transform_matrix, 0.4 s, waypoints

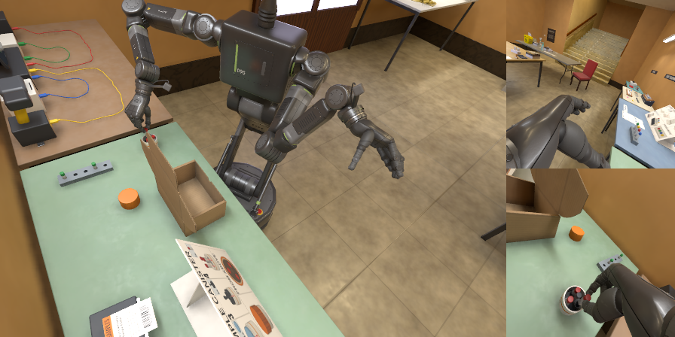R 352 -316 890, 0 10 -99, 100 1 0, 1, tips 15 35 124, 16 58 126, 6 45 63, -10 43 56, -22 42 51. L 390 498 1185, 81 27 -51, 25 -96 -12, 96, tips 15 12 123, 21 -106 124, 4 -106 125, -13 -107 122, -28 -104 102. Base. Camera 943 334 1648, -63 -18 -76, -42 90 14
right matrix: -0.008 1.000 0.001 0.352 0.994 0.008 0.105 -0.316 0.105 0.002 -0.994 0.890; gripper: 0.001; thumb: 0.015 0.035 0.124; index: 0.016 0.058 0.126; middle: 0.006 0.045 0.063; ring: -0.010 0.043 0.056; little: -0.022 0.042 0.051
left matrix: 0.526 0.245 0.814 0.390 0.031 -0.962 0.270 0.498 0.850 -0.116 -0.514 1.185; gripper: 0.096; thumb: 0.015 0.012 0.123; index: 0.021 -0.106 0.124; middle: 0.004 -0.106 0.125; ring: -0.013 -0.107 0.122; little: -0.028 -0.104 0.102
base: 0.000 0.000 0.000

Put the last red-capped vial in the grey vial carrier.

right matrix: -0.008 1.000 0.003 0.352 0.994 0.008 0.106 -0.316 0.105 0.004 -0.994 0.870; gripper: 0.000; thumb: 0.017 0.047 0.120; index: 0.018 0.045 0.122; ring: -0.011 0.043 0.056; little: -0.021 0.041 0.051
left matrix: 0.525 0.246 0.815 0.389 0.031 -0.962 0.270 0.498 0.851 -0.117 -0.513 1.185
